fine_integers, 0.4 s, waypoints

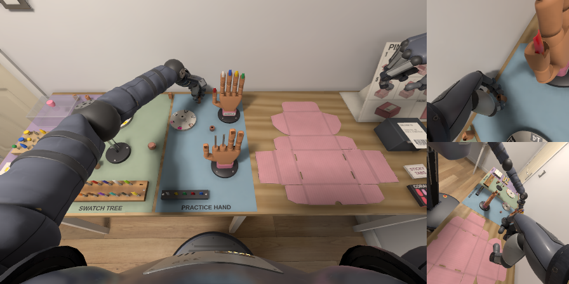R 441 -410 322, 0 0 -100, 8 100 0, 14, tips 17 26 106, 17 67 108, 6 43 74, -10 40 66, -21 39 60. L 741 67 30, -1 0 -100, -87 49 1, 13, tips 15 -33 124, 24 -61 126, 6 -61 125, -10 -40 66, -21 -39 60. Base. Head 0 56. Camera 121 0 590, 56 0 -83, 0 -100 0
44109,-40991,32225,1328,31385,-32,1392,1683,2639,10589,1743,6727,10780,649,4336,7383,-968,4011,6574,-2104,3894,5981,74094,6687,3048,15813,-27072,-39,1311,1530,-3263,12449,2369,-6092,12567,636,-6058,12523,-963,-4016,6565,-2080,-3890,5952,0,0,0,-17,9781

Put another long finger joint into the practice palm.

44104,-40983,32229,1328,31385,-34,1411,1611,2651,10576,1700,6672,10779,649,4421,7309,-972,4018,6572,-2081,3885,5986,74094,6691,3061,15814,-27074,-38,0,1522,-3859,12276,2284,-5683,12480,638,-5807,12439,-963,-4016,6265,-2082,-3890,5694,1,0,1,-15,9776
